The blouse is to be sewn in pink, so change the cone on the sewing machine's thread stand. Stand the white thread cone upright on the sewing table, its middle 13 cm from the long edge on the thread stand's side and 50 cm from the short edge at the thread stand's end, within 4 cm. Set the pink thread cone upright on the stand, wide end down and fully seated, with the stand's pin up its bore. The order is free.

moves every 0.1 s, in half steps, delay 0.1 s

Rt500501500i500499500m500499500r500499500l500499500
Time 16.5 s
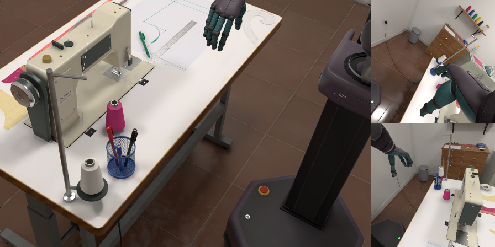C547 R550699517500600500447500415096t515488623i521606624m504606625r487607622l472604602e615591503

R495500494500504500500t500512501i500488501m500488500r500488500l500491505
R483504483502508501500t500511501i500487501l500492504
R463508466503518500500t500514501i500487501m500488500r500489500
R442514447503528500500t500505500i500499500m500499500r500494500l501494502
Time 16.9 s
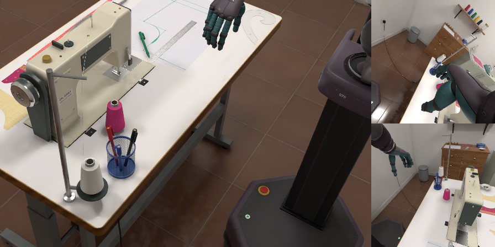C547 R548699516500600500445500416081t515499624i521593625m504595625r487596622l472596607e615591503

R423518432506538499500t500513501i500494501m500497500r500493500l500496502
R411522421506546499500t500504500i500497500m500495500l500497501
R405524416506550499500i500497500m500495500r500496500
R406524415503552500500i500499499m500495500
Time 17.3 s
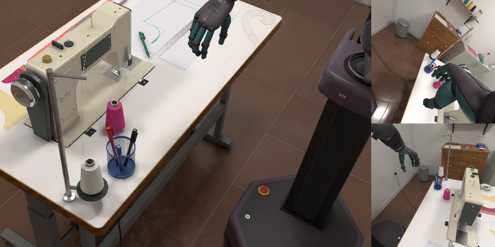C547 R537702506502600503430503429066t515508625i521588626m504590625r488588622l473590609e613591499

R408524416501552498500t500509500i500497500
R411526418500552500500t501524497i500490499m500494499
R414526420500552500500t500505500i500497500m500498500
R416526421500552500500t500491500i500503500m500501500
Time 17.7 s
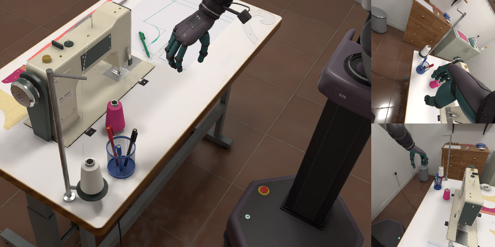C547 R522706494504600503413505451047t516522624i521582625m504585625r488587622l473589609e606593494

R419524424498552499500
R422526426497552500500i500503500
R425526430497552500500
R428528432497552500500
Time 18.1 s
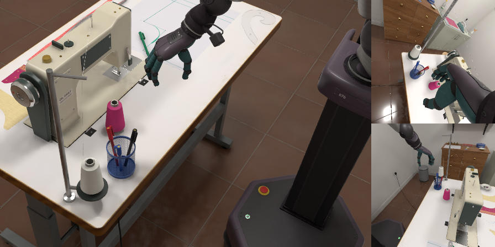C547 R510710482506600500403506477064t515508625i521586626m504587625r488587622l473589609e598597483

R429526433496552502500t500499500
R432526433496552502500
R434526434496552502500
R438526435495552504500
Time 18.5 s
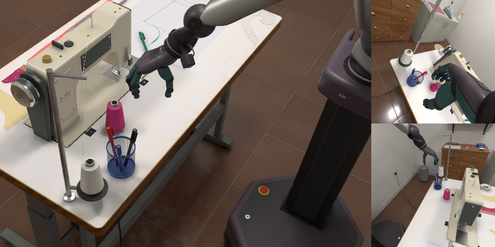C547 R499715472506600497400506504064t515507625i521586626m504587625r488587622l473589609e592606465

R440526436495552504500
R443526438494552505500
R442526440495552507500
R444526441495552507500
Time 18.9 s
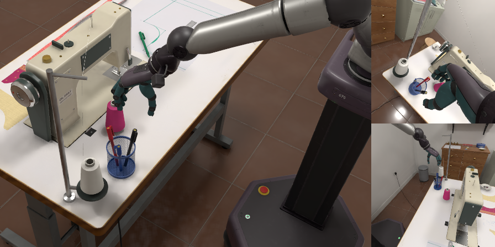C547 R490719463503600493404505528065t515507625i521586626m504587625r488587622l473589609e589621444

R446528440495552507500
R448528442495552507500e492632431
R450528443494552508500e488630448
R451528444496552509500
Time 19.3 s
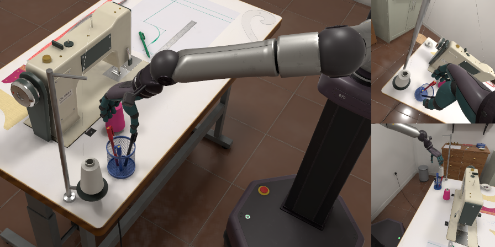C547 R481723453498600490415503553065t515507625i521586626m504587625r488587622l473589609e588640430

R453528445496550509500
R455528446498550510500
R460526452496546509500
R469522461497538508500
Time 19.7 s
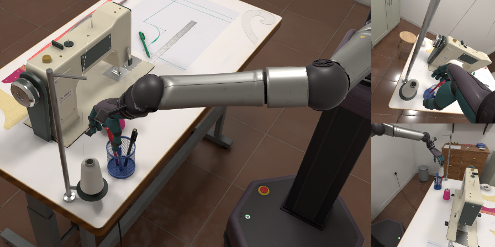C547 R472728443490599490435501576065t515507625i521586626m504587625r488587622l473589609e585658426

R481516475498526506500
R490508486
hold
hold
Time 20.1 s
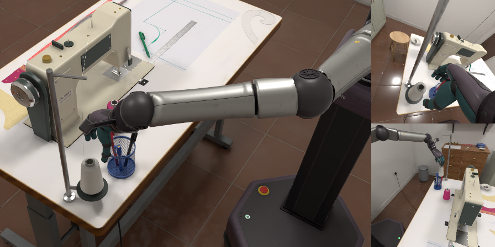C547 R468731439485599491446500584065t515507625i521586626m504587625r488587622l473589609e581667428

R502498501
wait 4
R503496502
hold
hold
hold
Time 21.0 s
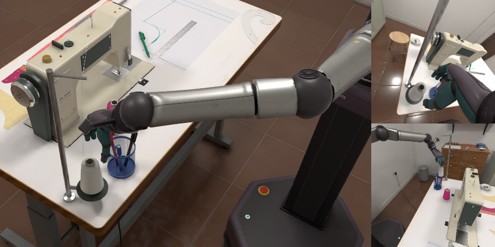C547 R468731439485598491447500584065t515507625i521586626m504587625r488587622l473589609e581667428

R503500502
R499512502
R493528500
R487552498
R481570496
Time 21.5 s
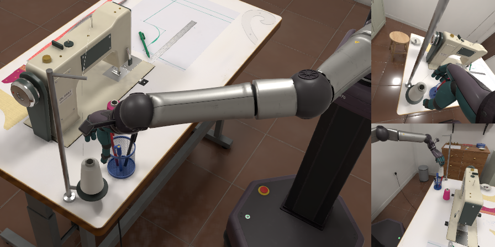C547 R468732439485598491446500584065t515507625i521586626m504587625r488587622l473589609e580668429

R482580495
R485578494
R489566495
R495550497
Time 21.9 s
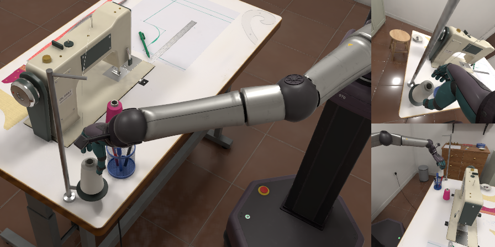C547 R465743438486599491446500584065t515507625i521586626m504587625r488587622l473589609e576676433

R498530499
hold
hold
hold
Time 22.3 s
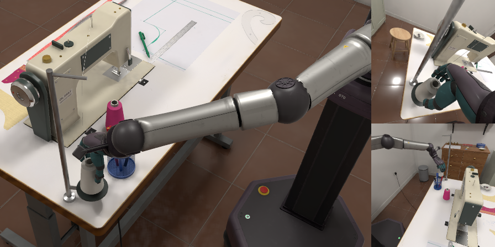C547 R464750438485599491447500584065t515507625i521586626m504587625r488587622l473589609e574680436

hold
Rt500511500i500489500m500488500r500488500l500488500
hold
Rt500511500i500489500m500488500r500488500l500489500
Rt500510500i500494500m500493500
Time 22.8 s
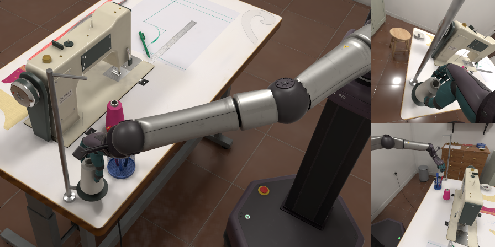C547 R464750438485598491446500584049t515515625i521578626m504578625r488578622l473579609e574680436

Rt500501500i500494500m500495500r500495500l500495500
Ri500498499m500499499r500495500l500495500
Rt500506499i500496499m500499499
Rt501513498i500495499m500499499r500498500
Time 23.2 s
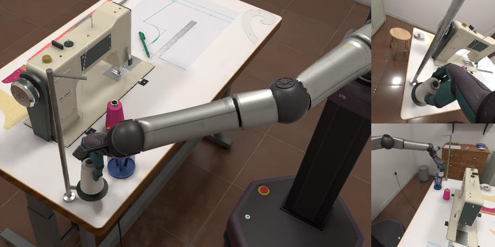C547 R464750438485598491446500584042t515516625i521573626m504573626r488571622l473573609e574680436

R502488501t501513497m500498499
R502474501t501514498i499491499m500495500r500498500l500498500
R502448501t501512498m500494499l500497500
R503420500i499490498
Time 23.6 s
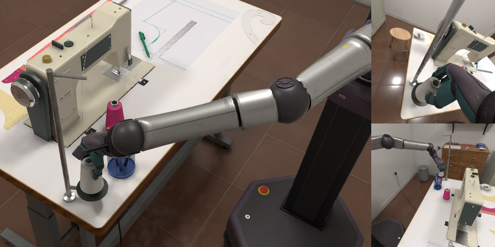C547 R463749438485598491446500584040t515519624i521574626m504574625r488568622l473571609e574680436

R504396501e509448484
R504380501e508442486
R504382508500498500500
R509392516500494500500
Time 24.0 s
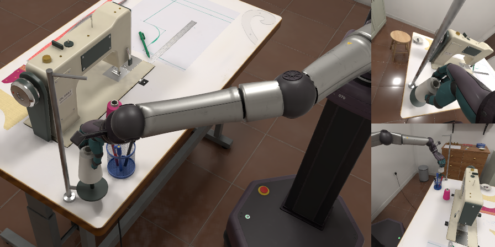C547 R463738437485598491446500584040t515519624i521573626m503573625r488567622l473568609e575672434

R515416535500484500500
R524442556500472500500
R534466577500464500500
R543484596500460500500
